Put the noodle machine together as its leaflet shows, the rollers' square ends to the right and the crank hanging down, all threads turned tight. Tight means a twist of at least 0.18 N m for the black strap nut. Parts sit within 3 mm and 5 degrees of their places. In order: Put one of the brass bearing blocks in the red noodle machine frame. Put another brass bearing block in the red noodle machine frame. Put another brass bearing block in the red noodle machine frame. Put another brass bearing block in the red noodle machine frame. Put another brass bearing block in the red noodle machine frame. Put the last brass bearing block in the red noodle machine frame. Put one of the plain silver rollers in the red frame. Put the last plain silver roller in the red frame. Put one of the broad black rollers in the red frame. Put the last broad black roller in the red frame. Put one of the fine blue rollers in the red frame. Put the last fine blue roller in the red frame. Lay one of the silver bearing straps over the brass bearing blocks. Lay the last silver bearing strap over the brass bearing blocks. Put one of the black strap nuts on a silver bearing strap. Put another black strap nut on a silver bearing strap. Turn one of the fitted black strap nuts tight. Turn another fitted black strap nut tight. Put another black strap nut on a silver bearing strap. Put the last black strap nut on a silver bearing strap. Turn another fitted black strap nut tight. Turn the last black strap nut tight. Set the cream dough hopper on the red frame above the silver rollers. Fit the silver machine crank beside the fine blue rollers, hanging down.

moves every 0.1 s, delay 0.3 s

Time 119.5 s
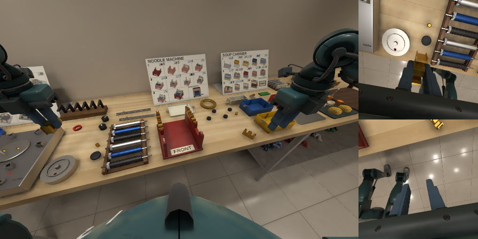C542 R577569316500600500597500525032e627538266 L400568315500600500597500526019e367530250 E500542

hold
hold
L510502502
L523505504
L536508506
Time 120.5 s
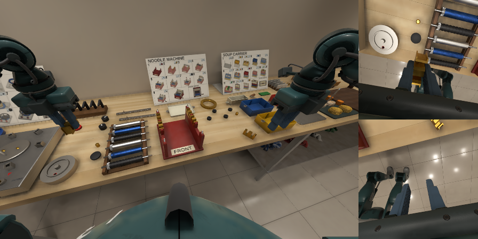C543 R577568315500600500597500525032e628538265 L414572318499600500597501526019e371526258 E500542

L551511509500500499500e528489536
L552512509e532492537
L552512510e535494536
L552512510e538497535
L552511509e540498532
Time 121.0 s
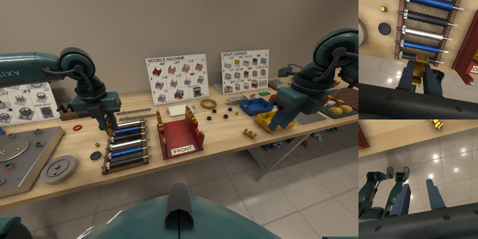C543 R577568315500600500597500525032e628538265 L442578323499600500597501526019e383518278 E500542

L550511509e541498528
L545510508
L538508507
L527505506
L516503504
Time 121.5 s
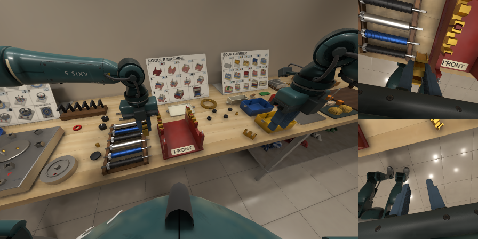C543 R577568315500600500597500525032e628538265 L470585328499600500597501526019e404516296 E500542

L507501501
hold
L501499500
hold
L500500500
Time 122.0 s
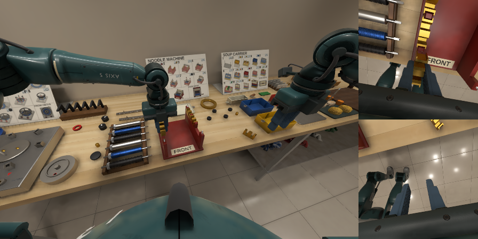C543 R577568315500600500597500525032e628538265 L483588331500600500597500526019e416518302 E500542

L499502499
L499504499500499500500
L500504499
L500504499501499499500
L500505499
